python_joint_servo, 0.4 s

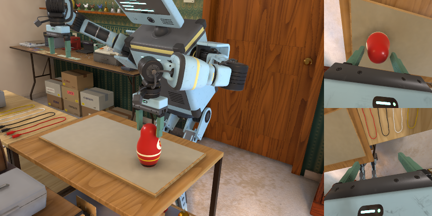R joints 155 48 -101 93 -65 105 -135, 496 -291 307, 0 0 -100, 0 -100 0, 110. L joints 124 46 -86 83 92 -98 37, 583 312 141, 0 0 -100, 0 -100 0, 75. Torso joints 376. Base. Camera 1261 864 551, -75 -56 -35, -61 80 3
right.servo_j([2.711, 0.843, -1.765, 1.620, -1.139, 1.828, -2.349])
right.gripper.move(0.110)
left.servo_j([2.162, 0.801, -1.506, 1.442, 1.610, -1.703, 0.647])
left.gripper.move(0.075)
torso.move(0.376)
base.move(0.000, 0.000, 0.000)

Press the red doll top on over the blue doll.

right.servo_j([2.710, 0.844, -1.766, 1.623, -1.140, 1.827, -2.347])
left.servo_j([2.246, 0.822, -1.492, 1.452, 1.660, -1.785, 0.645])
torso.move(0.377)
